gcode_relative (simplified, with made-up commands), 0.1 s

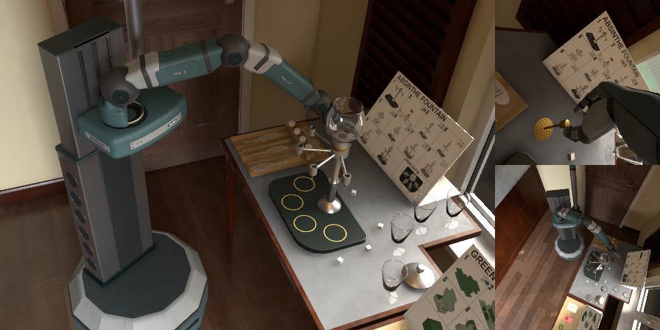R 511 574 124, 16 -7 -99, 43 90 0, 19, tips 15 23 124, 15 71 125, 6 43 74. Base. Camera 1216 -834 1415, -46 58 -67, 76 65 4

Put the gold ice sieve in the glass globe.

G91 G1 X0.9 Y-0.1 Z-5.6 A0.0 B0.0 C0.0 S19.5
